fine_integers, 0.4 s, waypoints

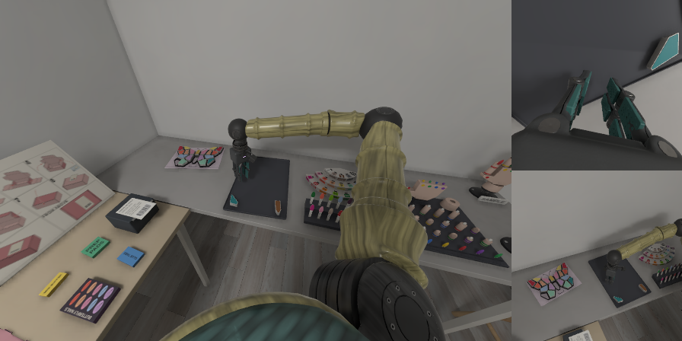R 649 -393 863, 1 -1 -100, 8 100 -1, 30. Base. Head -39 39. Camera 118 -54 1388, 61 -49 -62, -62 -78 0
64930,-39286,86338,1179,31269,-101,3044,0,0,0,-6722,6741

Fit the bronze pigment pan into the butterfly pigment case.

49466,-41637,86198,6957,30638,-112,3044,-9,1,-1,-6705,6741
